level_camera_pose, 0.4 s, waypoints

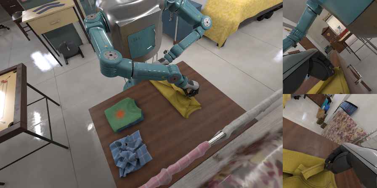R 196 642 439, 1 100 0, 100 -1 -1, 0, tips 16 42 123, 22 56 125, 4 53 124. L -4 673 643, -44 86 -27, 73 51 45, 0, tips 16 -43 122, 20 -57 124, 4 -55 123. Base. Camera 1430, -10 81 58, 99 12 0
R549661360501600500600499499000t500500500i500500500m500500500 L499668411456586473573551545000t500500500i500500500m500500500 B500500500

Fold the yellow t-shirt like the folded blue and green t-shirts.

R549661360500600500600500499000t500512496i498490496m500498499 L499668411456586473573552545000t500492497i500508497
